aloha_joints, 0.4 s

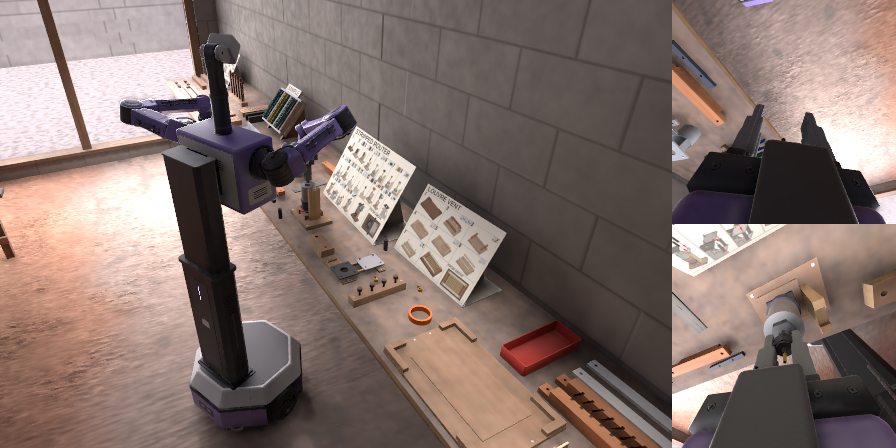R joints 114 16 59 101 89 75 -90, 451 -18 207, 0 0 -100, -61 -79 0, 22. L joints 59 114 116 121 -52 -97 -116, 329 501 252, 1 1 -100, -43 90 0, 52. Torso joints 814. Base. Camera -938 -1329 1131, 66 54 -52, 63 -77 -1
[1.027, 1.988, 2.017, 2.107, -0.909, -1.692, -2.026, 0.55, 1.994, 0.280, 1.029, 1.754, 1.561, 1.317, -1.570, 0.24, 0.814, 0.000, 0.000, 0.000]

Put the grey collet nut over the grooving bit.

[1.026, 1.983, 2.019, 2.103, -0.909, -1.694, -2.024, 0.55, 1.987, 0.274, 1.023, 1.747, 1.564, 1.311, -0.461, 0.00, 0.814, 0.000, 0.000, 0.000]
